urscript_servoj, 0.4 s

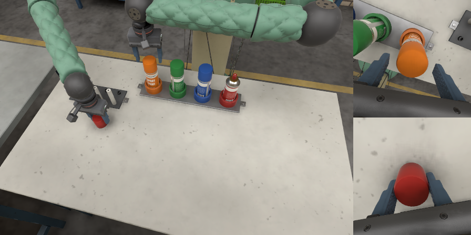R joints 98 66 -111 101 -90 76 -137, 754 -482 25, 0 0 -100, -15 -99 0, 49. L joints 96 1 -89 102 -85 90 -79, 563 -290 182, 0 0 -100, 0 -100 0, 75. Torso joints 648. Base. Camera 1180 -114 764, -52 -7 -85, -9 100 -3
servoj([1.7137, 1.1484, -1.9344, 1.7635, -1.5660, 1.3252, -2.3846]) # right
rq_move(142) # right
servoj([1.6695, 0.0143, -1.5480, 1.7732, -1.4804, 1.5725, -1.3816]) # left
rq_move(80) # left
set_torso([0.648])
set_base([0.000, 0.000, 0.0000])

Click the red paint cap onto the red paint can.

servoj([1.7514, 1.1497, -1.9214, 1.7900, -1.5466, 1.3691, -2.3637]) # right
rq_move(149) # right
servoj([1.7201, 0.1030, -1.4934, 1.7788, -1.4174, 1.6268, -1.4558]) # left
set_torso([0.653])
set_base([0.000, 0.000, -0.0002])
